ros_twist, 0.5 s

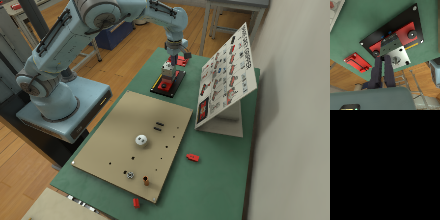R 468 367 93, 0 0 -100, -33 -95 0, 7. Base. Camera 712 -303 602, -26 58 -77, 92 38 -2

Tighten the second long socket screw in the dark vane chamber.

twist: {linear: {x: -0.003, y: 0.005, z: 0.001}, angular: {x: 0.00, y: -0.01, z: -1.95}}
gripper: {position: 0.000}
cmd_vel: {linear: {x: 0.000, y: 0.000}, angular: {z: 0.000}}
